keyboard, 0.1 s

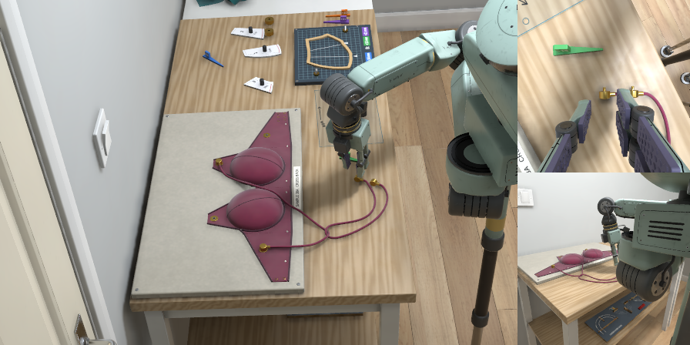R 120 1301 1529, 12 97 22, 88 0 -48, 28. Base. Camera 1366, -5 65 76, 100 8 0

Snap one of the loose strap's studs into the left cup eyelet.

> d1 f7 i1 q1 l1 x7
